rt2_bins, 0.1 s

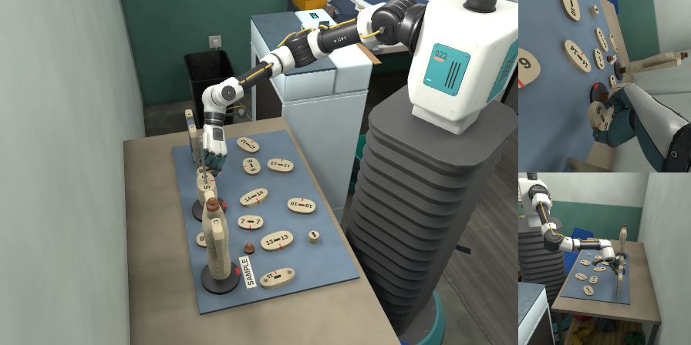R 419 -491 83, 43 -16 -89, 35 94 0, 28, tips 15 17 124, 15 76 125, 6 44 69, -10 40 62, -21 39 56. Base. Camera 1000 318 979, -52 -52 -68, -71 70 0

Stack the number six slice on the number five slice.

0 130 125 136 130 130 117 220 128 128 128 128 127 128 128 128 127 128 128 127 128 128 128 128 128 128
